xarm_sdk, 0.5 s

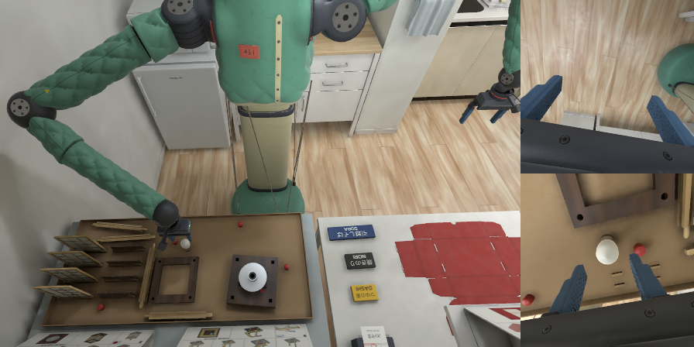R 564 -323 112, 0 0 -100, 4 -100 0, 56. L 149 847 317, 0 0 -100, 0 -100 0, 110. Base. Camera 982 24 1146, -57 -4 -82, -2 100 -3
right.set_servo_cartesian([563.9, -322.6, 111.6, 180.0, 0.0, 2.4])
right.set_gripper_position(431)
left.set_servo_cartesian([148.8, 847.3, 316.5, 179.9, 0.1, 0.0])
left.set_gripper_position(850)
base.move(0.0, 0.0, 0.0)

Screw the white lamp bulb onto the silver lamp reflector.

right.set_servo_cartesian([564.7, -321.7, 103.7, 179.8, 0.2, 3.0])
left.set_servo_cartesian([150.0, 848.1, 315.6, 179.9, 0.1, 0.0])
base.move(-0.1, -0.1, 0.0)
